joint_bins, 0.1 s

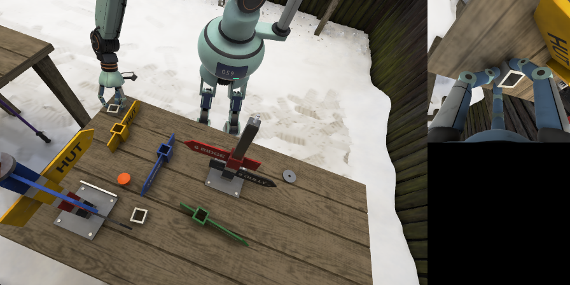R joints 70 62 92 -112 -32 50, 236 -507 19, 41 -1 -91, 91 -2 41, 29, tips 0 -6 145, 27 13 149, -28 13 149. Torso joints 277. Base. Camera 812 -154 727, -51 11 -86, -1 99 13

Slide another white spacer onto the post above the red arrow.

128 126 129 127 128 129 25 128 128 128 128 128 128 128 128 128 128 128 128 128
